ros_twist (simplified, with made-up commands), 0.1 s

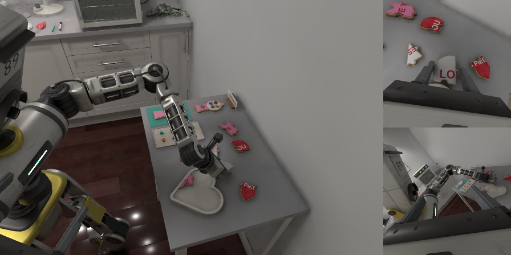R 279 -147 442, 2 98 -18, 92 -9 -39, 110. L 569 254 48, 50 42 -76, 64 -77 0, 61. Base. Camera 521 -296 790, -9 70 -71, 99 16 3

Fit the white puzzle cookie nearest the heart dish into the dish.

right_twist: {linear: {x: 0.000, y: 0.000, z: 0.000}, angular: {x: 0.00, y: 0.00, z: 0.00}}
right_gripper: {position: 0.110}
left_twist: {linear: {x: 0.000, y: 0.000, z: 0.000}, angular: {x: 0.00, y: 0.00, z: 0.00}}
left_gripper: {position: 0.058}
cmd_vel: {linear: {x: 0.000, y: 0.000}, angular: {z: 0.00}}
